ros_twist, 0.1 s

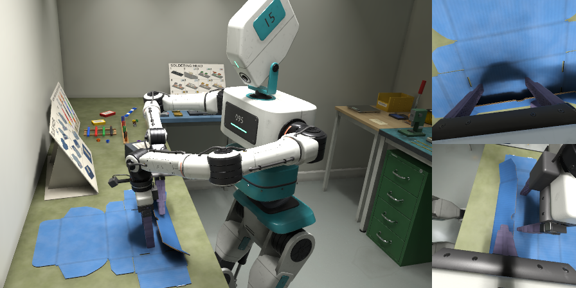R 401 -43 862, 9 43 -90, 98 -21 0, 0. L 472 20 836, -10 2 -99, -22 -98 0, 119. Base. Camera 819 1015 1564, -47 -80 -36, -87 48 6

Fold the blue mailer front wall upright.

right_twist: {linear: {x: 0.000, y: 0.000, z: 0.000}, angular: {x: 0.00, y: 0.00, z: 0.00}}
right_gripper: {position: 0.000}
left_twist: {linear: {x: 0.000, y: 0.000, z: 0.000}, angular: {x: 0.00, y: 0.00, z: 0.00}}
left_gripper: {position: 0.120}
cmd_vel: {linear: {x: 0.000, y: 0.000}, angular: {z: 0.00}}
